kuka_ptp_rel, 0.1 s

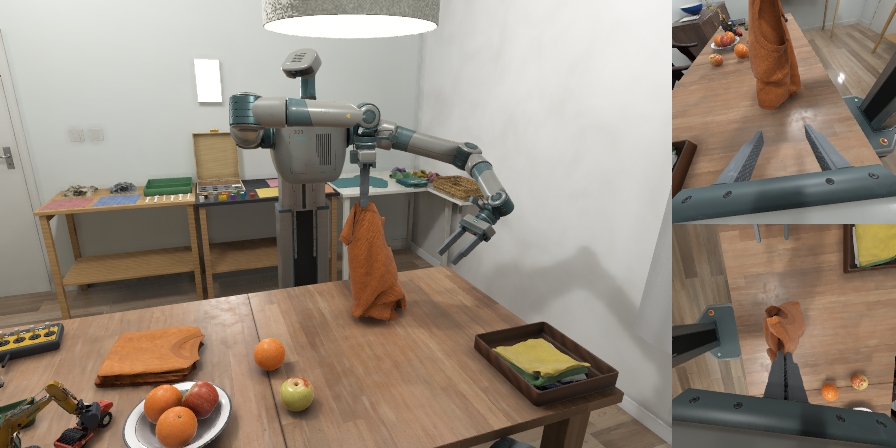R joints 104 9 -95 90 104 -88 3, 578 54 376, 0 0 -100, 97 -22 0, 2. L joints 59 67 -79 82 132 -65 -94, 566 374 155, 1 -75 -67, -100 -1 0, 76. Torso joints 776. Base. Camera 1723 -375 712, -91 27 -32, 28 96 0

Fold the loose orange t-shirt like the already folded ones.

R: PTP_REL {A1 0.63, A2 0.81, A3 0.78, A4 0.16, A5 0.51, A6 -1.02, A7 -3.95}
R: GRIP(0.0)
L: PTP_REL {A1 -1.21, A2 -0.69, A3 0.66, A4 -1.14, A5 2.04, A6 -0.37, A7 -1.74}
L: GRIP(80.0)
